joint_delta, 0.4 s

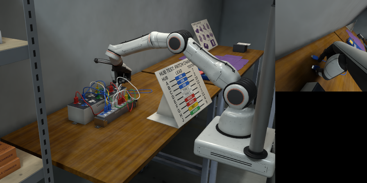R joints 4 52 59 -58 70 65, 822 -164 906, -1 2 -100, 33 -94 -2, 10, tips 22 44 176, 30 89 178, 1 62 106, -14 57 94, -30 55 85. Torso joints 506. Base. Camera -199 1270 1560, 49 -80 -36, -85 -52 1

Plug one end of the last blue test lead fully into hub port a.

R498499506499498506503t500497501i498500501m499500500r500500500l500500500
